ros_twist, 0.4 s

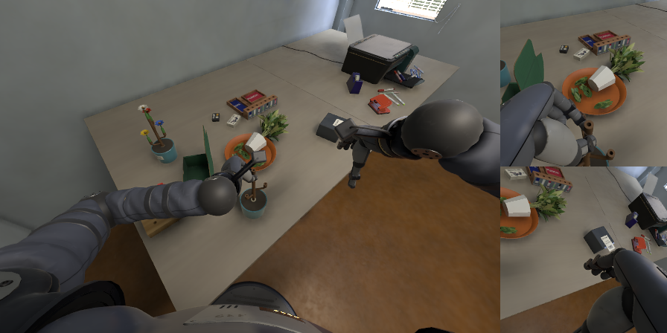R 440 -192 328, 0 0 -100, 100 0 0, 96, tips 15 -12 123, 21 106 124, 4 106 125, -13 107 122, -28 104 102. L 448 40 229, 33 -50 -80, -83 -55 0, 0, tips 16 -37 124, 16 -58 125, 7 -45 63, -10 -43 56, -22 -42 51. Base. Camera 125 9 683, 61 7 -79, 12 -99 0

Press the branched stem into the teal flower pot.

right_twist: {linear: {x: 0.000, y: 0.000, z: 0.000}, angular: {x: 0.00, y: 0.00, z: 0.00}}
right_gripper: {position: 0.096}
right_thumb: {thumb_x: 0.000, thumb_y: 0.000, thumb_z: 0.000}
right_index: {index_x: 0.000, index_y: 0.000, index_z: 0.000}
right_middle: {middle_x: 0.000, middle_y: 0.000, middle_z: 0.000}
right_ring: {ring_x: 0.000, ring_y: 0.000, ring_z: 0.000}
right_little: {little_x: 0.000, little_y: 0.000, little_z: 0.000}
left_twist: {linear: {x: -0.001, y: 0.002, z: -0.021}, angular: {x: 0.00, y: 0.00, z: 0.00}}
left_gripper: {position: 0.000}
left_thumb: {thumb_x: 0.000, thumb_y: 0.000, thumb_z: 0.000}
left_index: {index_x: 0.000, index_y: 0.000, index_z: 0.000}
left_middle: {middle_x: 0.000, middle_y: 0.000, middle_z: 0.000}
left_ring: {ring_x: 0.000, ring_y: 0.000, ring_z: 0.000}
left_little: {little_x: 0.000, little_y: 0.000, little_z: 0.000}
cmd_vel: {linear: {x: 0.000, y: 0.000}, angular: {z: 0.000}}
